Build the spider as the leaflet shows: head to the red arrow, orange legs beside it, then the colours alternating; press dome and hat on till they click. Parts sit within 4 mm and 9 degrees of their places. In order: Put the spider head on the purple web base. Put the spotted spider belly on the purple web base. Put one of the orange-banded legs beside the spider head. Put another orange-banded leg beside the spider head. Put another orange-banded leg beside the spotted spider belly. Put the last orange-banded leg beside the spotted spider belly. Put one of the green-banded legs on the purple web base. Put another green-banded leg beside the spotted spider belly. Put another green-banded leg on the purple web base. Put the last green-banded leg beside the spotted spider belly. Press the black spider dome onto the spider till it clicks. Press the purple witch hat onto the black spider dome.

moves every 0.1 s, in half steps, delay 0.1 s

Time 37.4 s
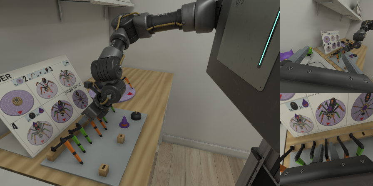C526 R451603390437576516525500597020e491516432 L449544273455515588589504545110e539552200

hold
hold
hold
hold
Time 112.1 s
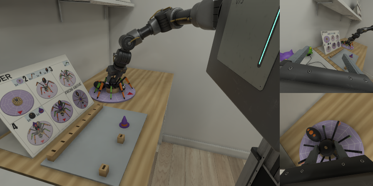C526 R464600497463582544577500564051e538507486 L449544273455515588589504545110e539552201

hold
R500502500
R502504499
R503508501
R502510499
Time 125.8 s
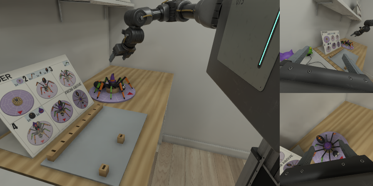C526 R473564489454571554576500565080e548495490 L449544273455515588589504545110e539552201

hold
hold
hold
hold
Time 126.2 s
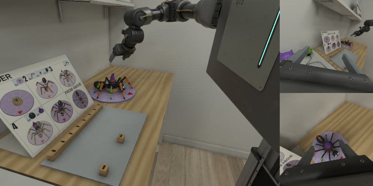C526 R473564489454571554576500565080e548495490 L449544273455515588589504545110e539552200

hold
hold
hold
hold
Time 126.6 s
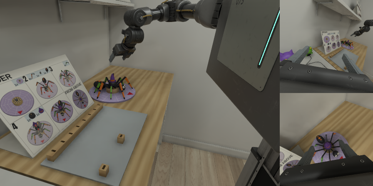C526 R473564489454571554576500565080e548495490 L449544273455515588589504545110e539552200

done
